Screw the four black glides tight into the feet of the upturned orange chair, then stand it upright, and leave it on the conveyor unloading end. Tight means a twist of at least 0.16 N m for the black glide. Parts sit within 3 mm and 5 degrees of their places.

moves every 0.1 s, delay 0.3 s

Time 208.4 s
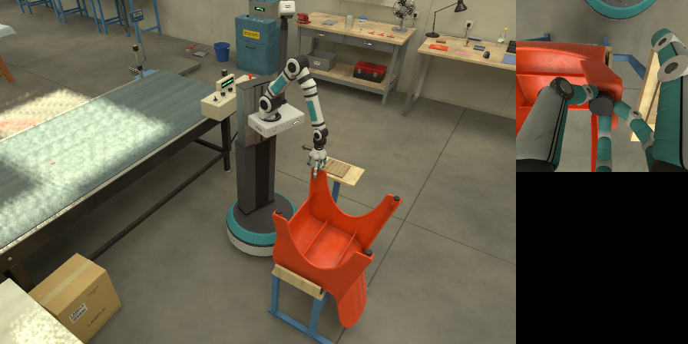C538 R591835684500600500600500506027t500478646i589471645m515516646r491520646l411471645e554684720

hold
hold
hold
Rt501518489m484491491r504480490
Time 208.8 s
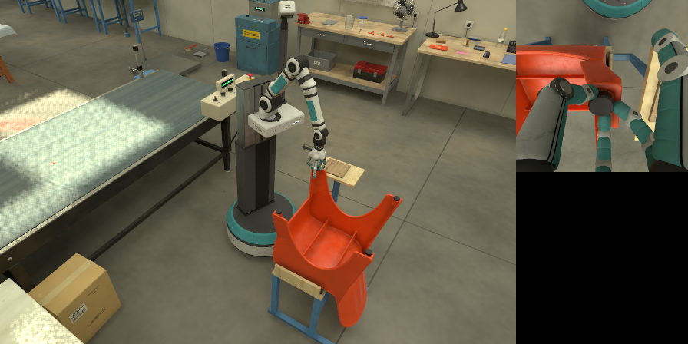C538 R591835684500600500600500505027t500478646i589471645m514516646r490519646l411471645e554685720

R498499500500504500500
R498499500500515500500
R498499500500522500500
R499499500500516500500t501518490m482493491r503478490
hold
Rt501518490m481495492r501476489
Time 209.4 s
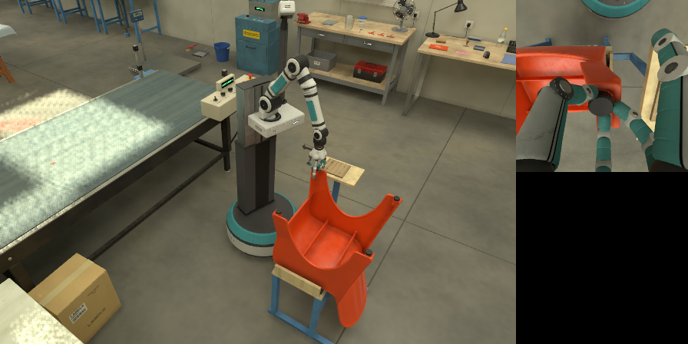C538 R591835684500600500600500492027t500478645i589471645m515515646r491520646l411471645e554685720

Rt501518490
R499499500500500500500t501518490m481496492r501475489
Rt502518490
Rt502518490r501475488
Rt502518490m483496493
